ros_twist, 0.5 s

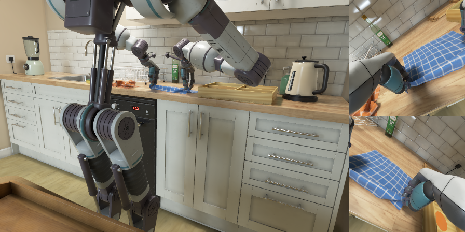R 615 -24 953, 0 -1 -100, 100 -1 0, 0, tips 22 47 152, 32 66 154, 5 67 154. L 618 226 953, 0 1 -100, -100 0 0, 0, tips 20 -47 153, 30 -63 155, 6 -63 154. Base. Camera -654 -606 1128, 86 45 -25, 47 -88 3

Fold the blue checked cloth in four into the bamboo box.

right_twist: {linear: {x: -0.013, y: 0.000, z: -0.028}, angular: {x: 0.00, y: -0.01, z: 0.00}}
right_gripper: {position: 0.000}
right_thumb: {thumb_x: 0.000, thumb_y: 0.000, thumb_z: 0.000}
right_index: {index_x: 0.000, index_y: 0.000, index_z: 0.000}
right_middle: {middle_x: 0.000, middle_y: 0.000, middle_z: 0.000}
left_twist: {linear: {x: -0.015, y: 0.001, z: -0.029}, angular: {x: 0.00, y: 0.00, z: 0.00}}
left_gripper: {position: 0.000}
left_thumb: {thumb_x: 0.000, thumb_y: 0.000, thumb_z: 0.000}
left_index: {index_x: 0.000, index_y: 0.000, index_z: 0.000}
left_middle: {middle_x: 0.000, middle_y: 0.000, middle_z: 0.000}
cmd_vel: {linear: {x: 0.000, y: 0.000}, angular: {z: 0.000}}
